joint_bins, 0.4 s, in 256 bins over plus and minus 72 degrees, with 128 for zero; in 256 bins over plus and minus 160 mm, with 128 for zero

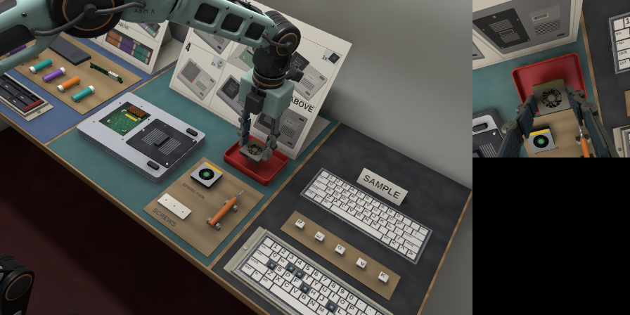R joints 28 62 5 56 -5 63 -23, 622 -284 71, -1 0 -100, 0 -100 0, 53. Torso joints 370. Base. Camera 21 -596 739, 59 35 -73, 59 -80 9

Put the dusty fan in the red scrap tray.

128 132 128 124 128 128 128 87 128 128 128 128
